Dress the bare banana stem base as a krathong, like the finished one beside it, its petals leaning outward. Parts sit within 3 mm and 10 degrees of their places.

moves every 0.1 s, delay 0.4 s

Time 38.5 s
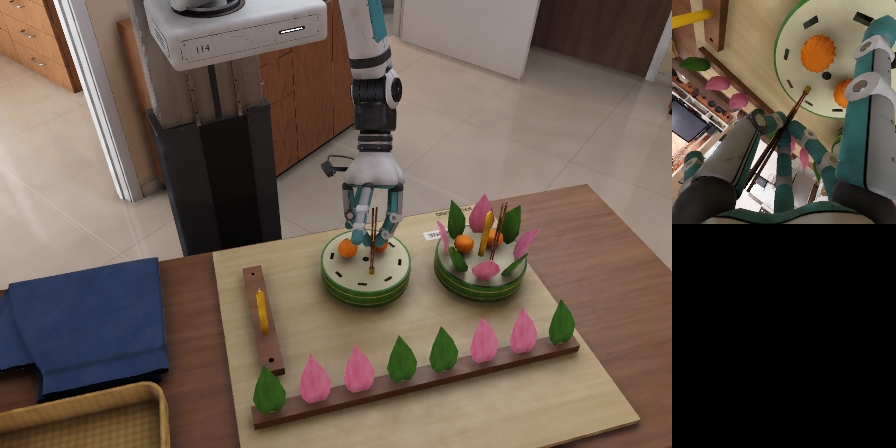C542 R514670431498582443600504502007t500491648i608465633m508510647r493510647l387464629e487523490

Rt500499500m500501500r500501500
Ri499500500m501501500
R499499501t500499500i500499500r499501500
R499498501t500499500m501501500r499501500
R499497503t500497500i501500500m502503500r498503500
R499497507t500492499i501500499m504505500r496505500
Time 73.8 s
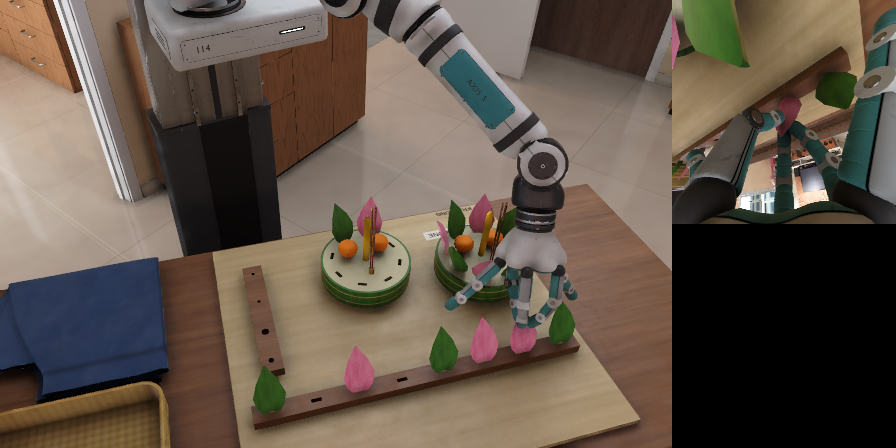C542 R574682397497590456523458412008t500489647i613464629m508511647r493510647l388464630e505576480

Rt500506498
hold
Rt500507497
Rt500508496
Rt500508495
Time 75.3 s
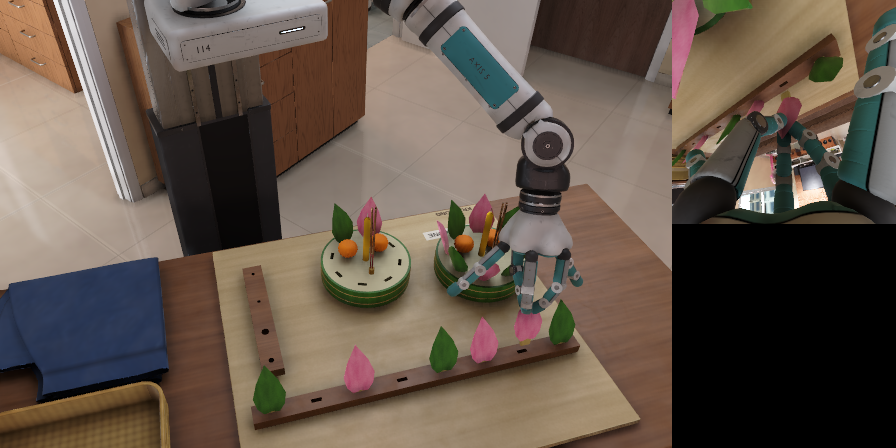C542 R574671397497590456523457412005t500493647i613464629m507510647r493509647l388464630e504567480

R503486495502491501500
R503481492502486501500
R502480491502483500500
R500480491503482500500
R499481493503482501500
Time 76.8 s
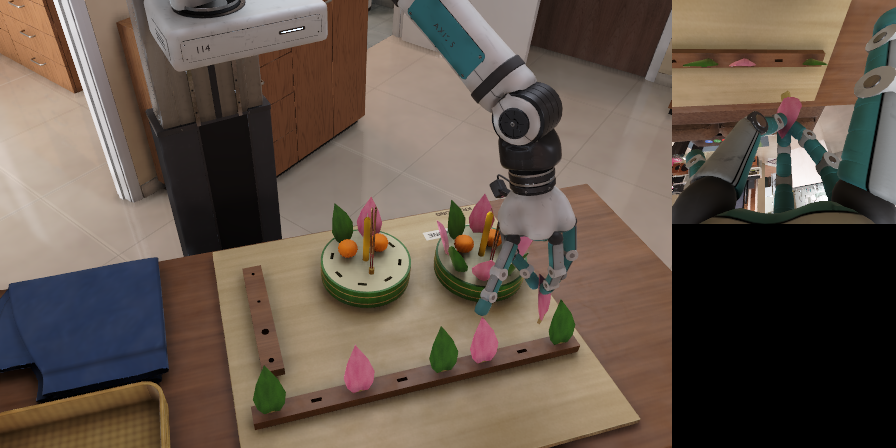C542 R572654392522593472580466450005t500493647i613464629m507510647r493509647l388464630e493550475

R481498506501481501500
R480499506501481501500
R480500506501481500500
R480501506501481500500
R480501506501481500500
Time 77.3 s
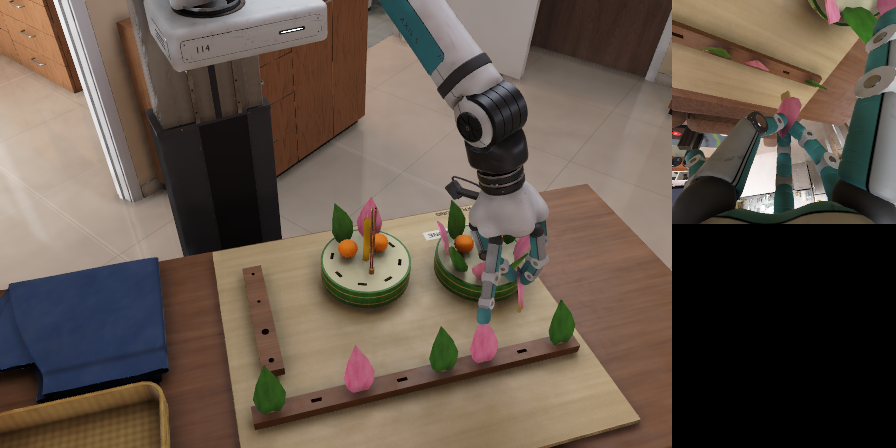C542 R562653395530594484593468484005t500493647i613464629m507510647r493509647l388464630e487543473

R479501507501481500500
R479502507501481499500
R479503507501481499500
R478504507501482499500
R477504507501482499500
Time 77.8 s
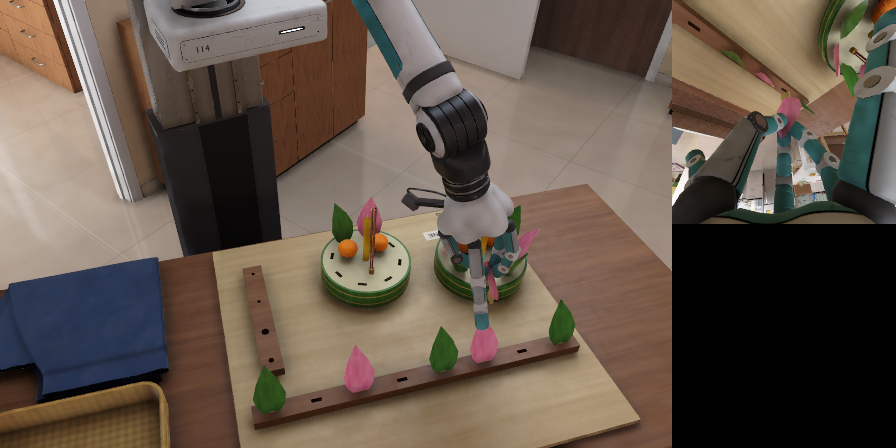C542 R552654399533594497593468518004t500493647i613464629m507510647r493509647l388464630e481539470

R476504508501481499500
R476504508501481498500
R476505508501481498500
R475506509500481498500
R475507510500482498500
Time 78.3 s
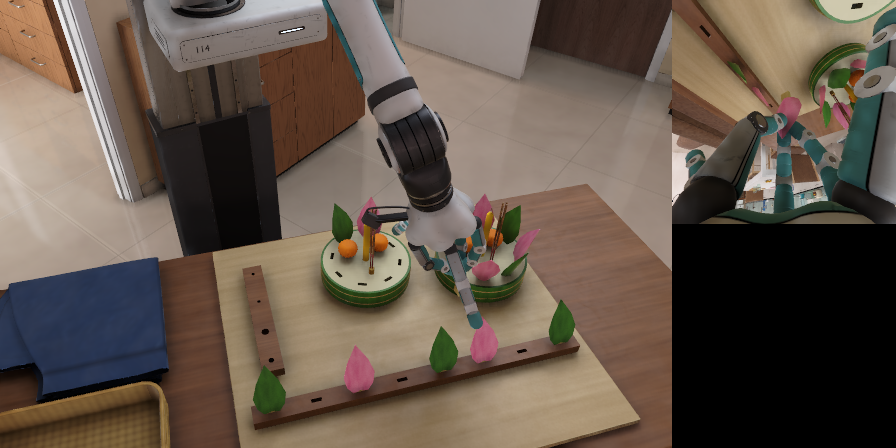C542 R541657402534594509582466546004t500493647i613464629m507510647r493509647l388464630e476538467

R475506510501482499500
R476507510501481499500
R476508510501481498500
R475508511501481498500
R475508511500482499500
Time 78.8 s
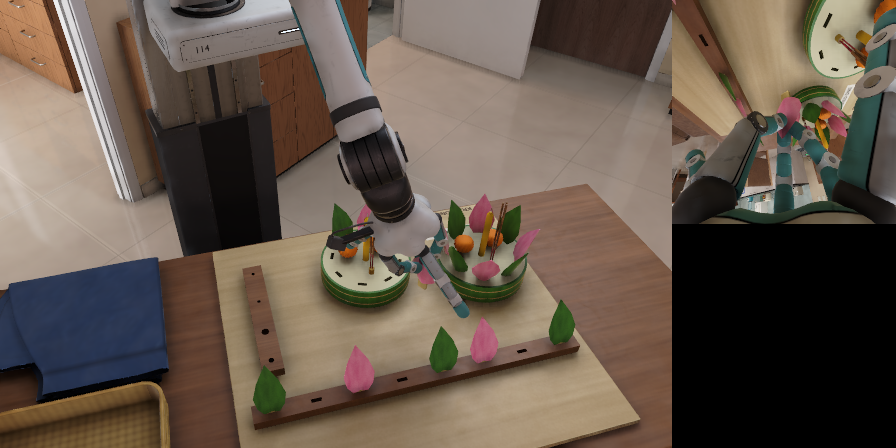C542 R528660407532592522560462571004t500493647i613464629m507510647r493509647l388464630e471539464

R476508511500482499500
R477508511501482499500
R480507509501485499500
R484505507500488499500
R490503505500493499500
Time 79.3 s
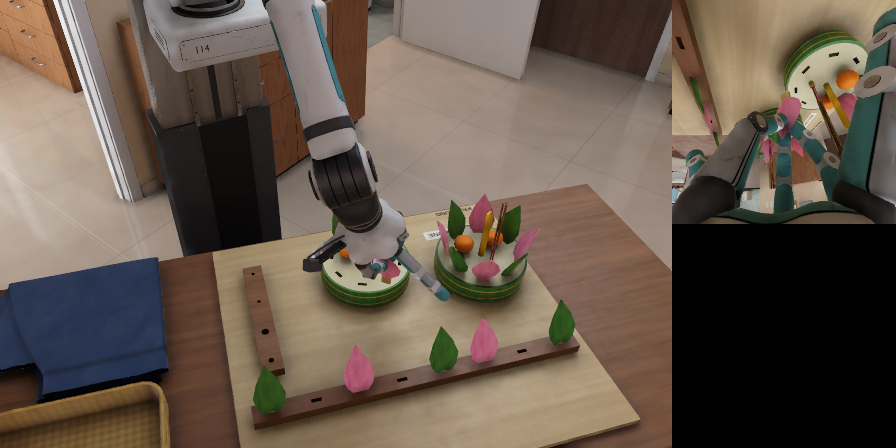C542 R514666414524591534527460588004t500493647i613464629m507510647r493509647l388464630e468540462

R495500503500497500500
R498499501
hold
hold
hold
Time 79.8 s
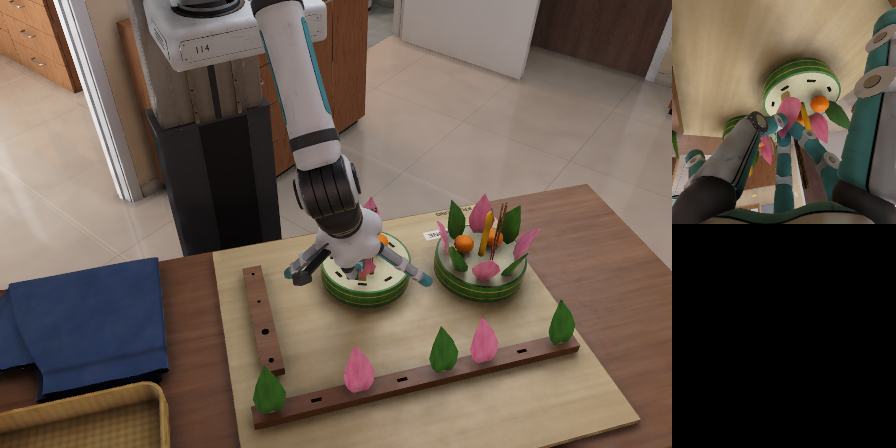C542 R508668416519590538512459590004t500493647i613464629m507510647r493509647l388464630e466541461

hold
hold
R500500501
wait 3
R499504501499499500500
R499508501499498500500
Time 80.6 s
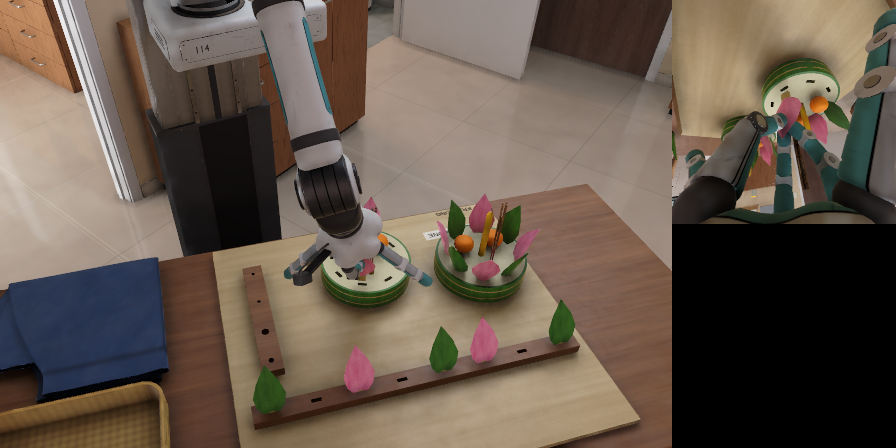C542 R508668416519590538512459590004t500493647i613464629m507510647r493509647l388464630e466541461

R500508502500498500500
R501506502
R500504502
R499504502
R499505502
R499506501
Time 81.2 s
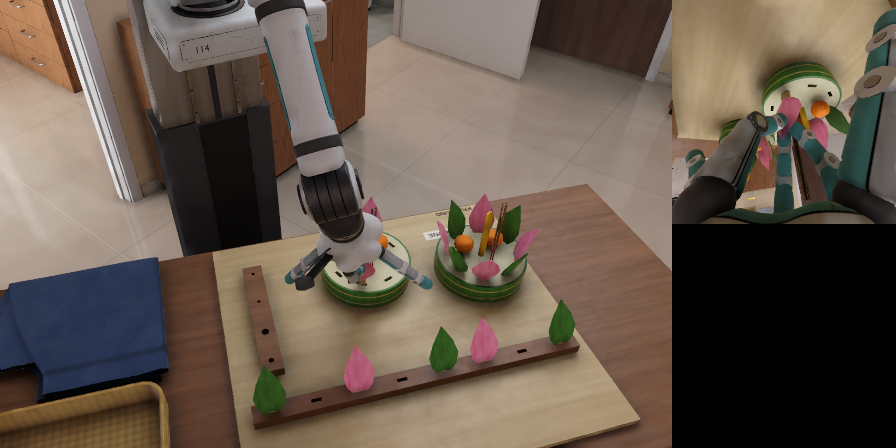C542 R509672417518591538510460591004t500493647i613464629m507510647r493509647l388464630e468544460

R499505501
R499504501
hold
hold
hold
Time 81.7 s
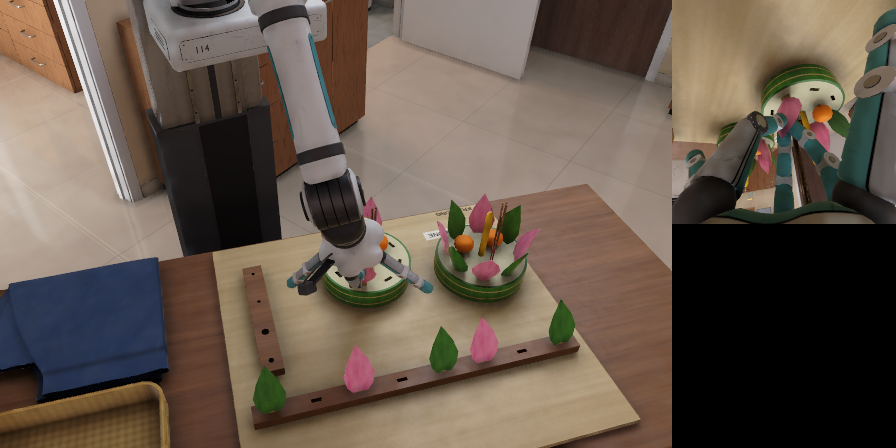C542 R509675417518591538510460591004t500493647i613464629m507510647r493509647l388464630e468546459

Rt500501500m498498499r502497499l499500499
R498498500t500499500m500499500r500499500l499500500
Rm500501500r500501500
Rt500500499m501501499r499501499
Rt500500499l500499500
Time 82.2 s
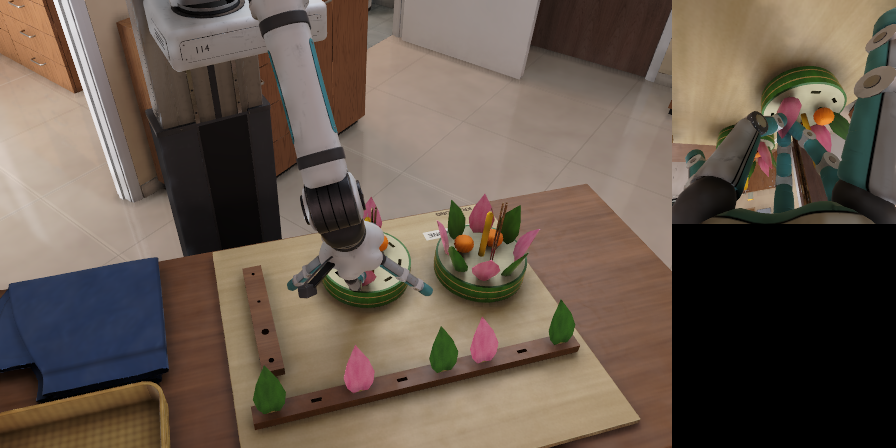C542 R509676417518591538510460591005t500493647i613464629m507510647r493509647l388464630e468546459

R499498501t500499500m501501500r499501500
R499496500t500495499m503504500r497504500
R499492498t500490500m505506500r495507500l500501500
R498484494t500488500m506508500r494509500l499500500
R497476491500501499500t500490500
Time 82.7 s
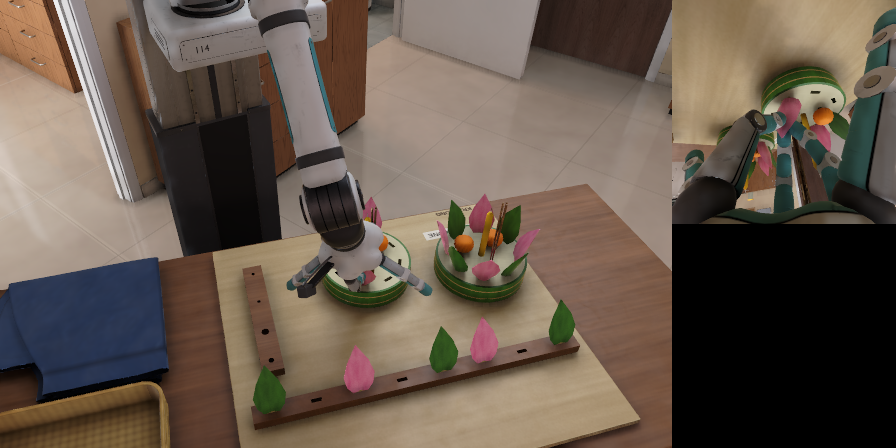C542 R509675417518591538510460591008t500491647i613464629m508511646r492511646l387463629e468546459

R497474489502506499500r498503500
R498475488504512500500m501501500
R498482489505516500500
R499489492505518500500
R499494494505518500500
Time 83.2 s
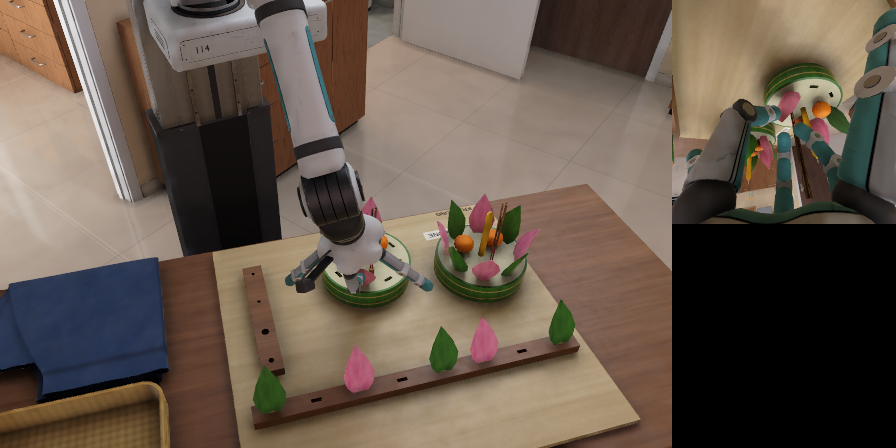C542 R508666413520590538514459590030t500477646i613464629m514519647r486519646l388464630e466542460

R499496494505518500500
R499497494505518500500
R499497495505518500500
R499498495505518500500
R499498495504518500500
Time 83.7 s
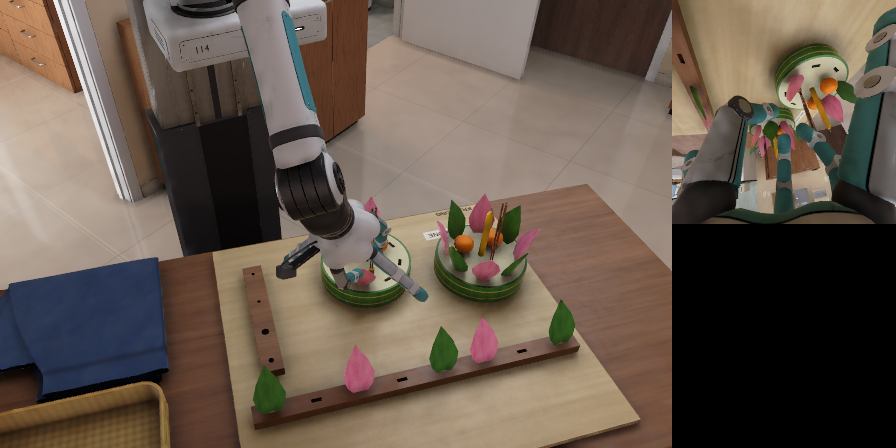C542 R509660408532587538542451576031t500477646i613464629m514519646r486519646l388463629e461541459

R499499495504518500500
R499499495504519500500
R499500495505519500500
R499501495505518500500
R499502495505518500500
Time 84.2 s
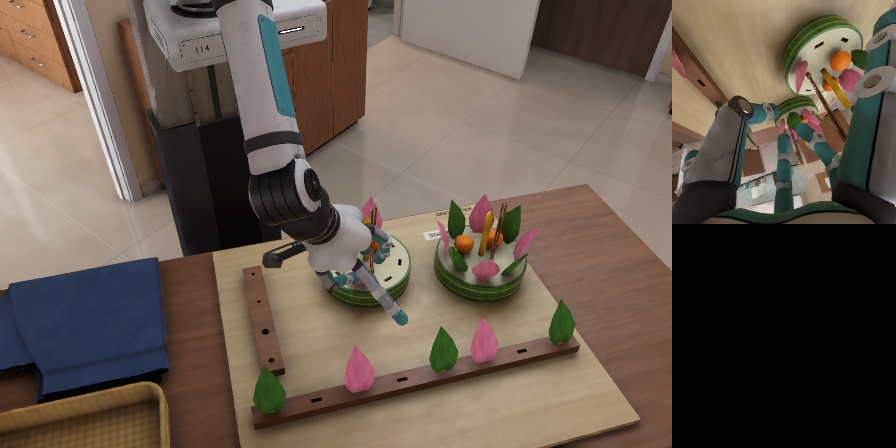C542 R509660405544584532565445553031t500477646i613464629m514519646r486519646l388463629e458540458

R499502495505518500500
R499501495505518500500
R499501495504518500500
R499502494504518500500
R499503494505518500500
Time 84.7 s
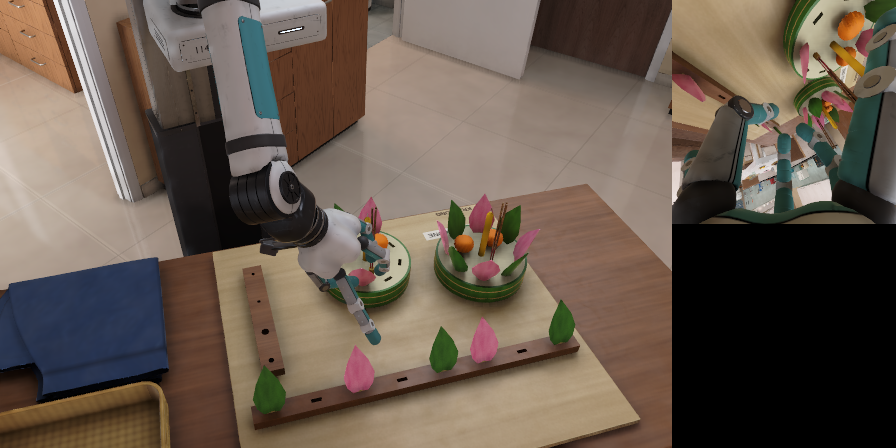C542 R509661401554581523579442521031t500477646i613464629m514519646r486519646l388463629e456539458

R498503494505518500500
R498503494505518500500
R498503494505518500500
R498503493505518500500
R497504492504518500500
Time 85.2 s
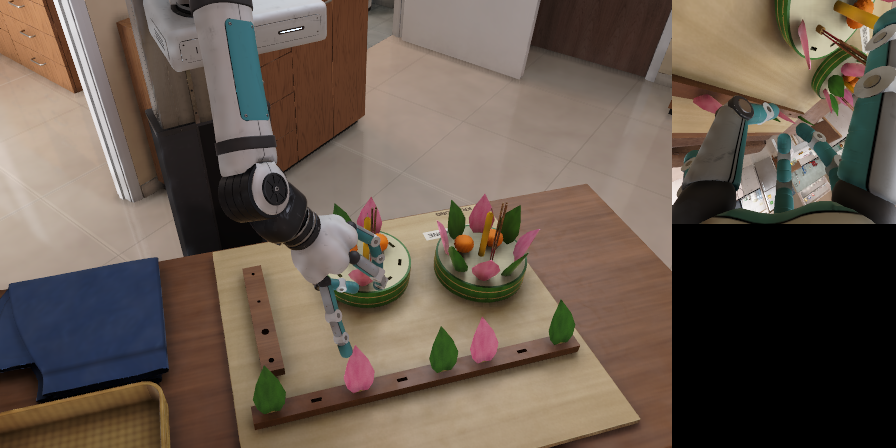C542 R509662397559580511580442488031t500477646i613464629m514519646r486519646l388463629e454538458

R497505493504518500500
R497505493505518500500
R496505492505518500500
R496506492505518500500
R496506491504518500500
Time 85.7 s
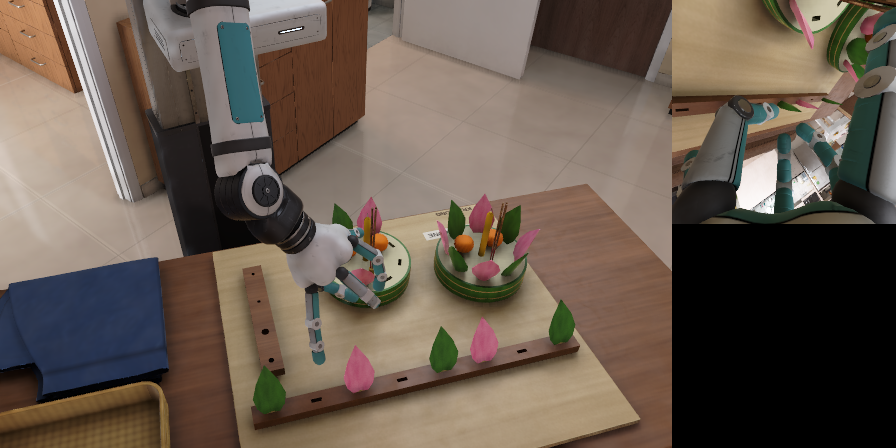C542 R508665393560580498572444459031t500477646i613464629m514519646r486519646l388463629e454537459

R496506491504518500500
R495507491505518500500
R495508491505518500500
R495508492504517500500
R496507493503515500500
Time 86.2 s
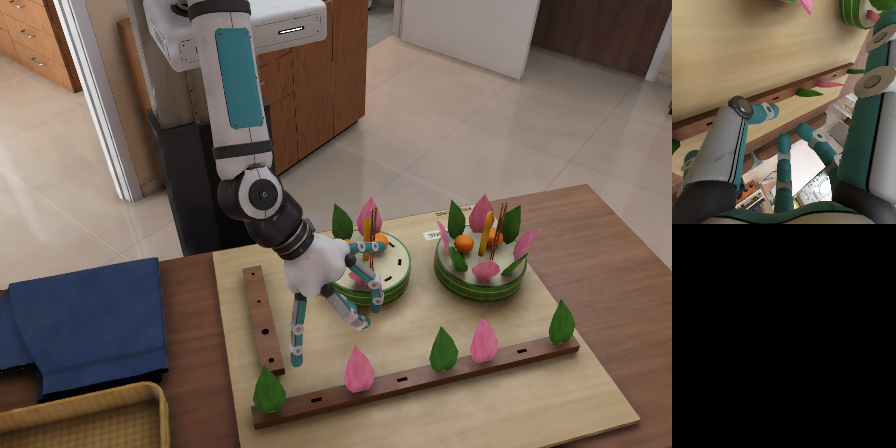C542 R507669387557581484551450429031t500477646i613464629m514519646r486519646l388463629e455538458

R497506495503512500500
R498503498502507500500
R498501499
hold
hold
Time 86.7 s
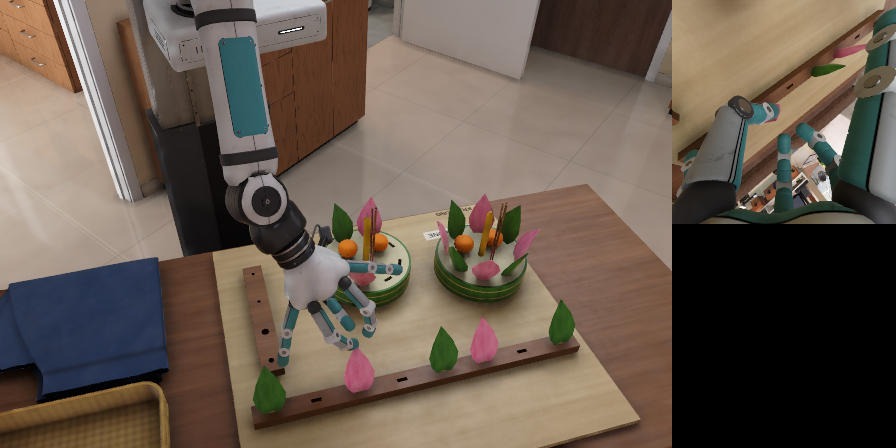C542 R505673382551582475527457414031t500477646i613464629m514519646r486519646l388463629e456540458

hold
R501506499500501501500t500503500m498497500r502497500
R502513496499502501500t500506500m497496500r503496500
R502515495t500504500
R501513495t500504500m497496500r503496500
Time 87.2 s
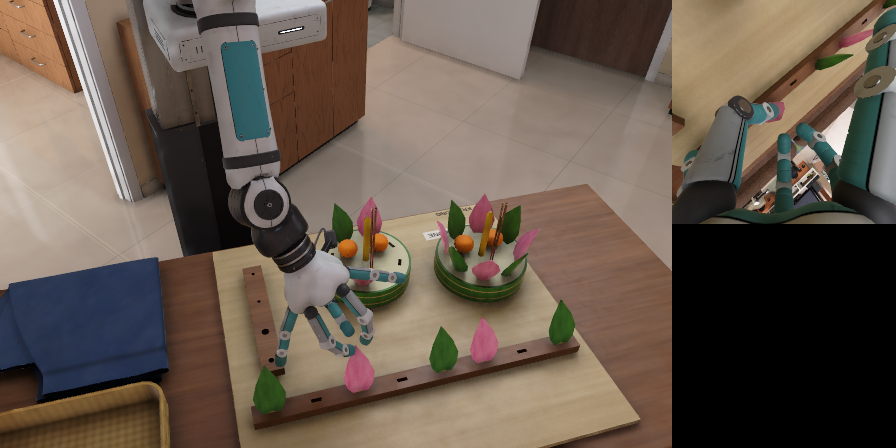C542 R504674381550583474525457413031t500477646i613464629m514519646r486519646l388463629e456541457

R500509497t500504500m497496500r503496500
R500504498m497496500r503496500
Rt500502499m499498499r501498499
Rt500505497i497501502m497496497r503496497l502501502
Rt500499500i500499500m500499500r500499500l499500500
